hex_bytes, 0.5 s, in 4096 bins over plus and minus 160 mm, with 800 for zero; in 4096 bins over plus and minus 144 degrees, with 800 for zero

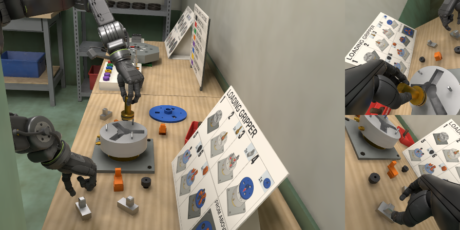R -181 518 650, 0 100 0, 84 0 54, 15, tips 13 20 104, 13 59 105, 5 36 62, -9 34 55, -18 33 50. L -107 408 944, 1 100 -1, -70 1 72, 11, tips 13 -28 104, 20 -52 105, 4 -50 105, -8 -35 47, -18 -35 43. Base. Camera 1447, 3 43 90, 100 -7 0

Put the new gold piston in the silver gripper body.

8008017FE800800800D2C8008008008008008008008008008008008008008008008947A6932800800800FFF800800800800800800800800800800800800800800800800800800
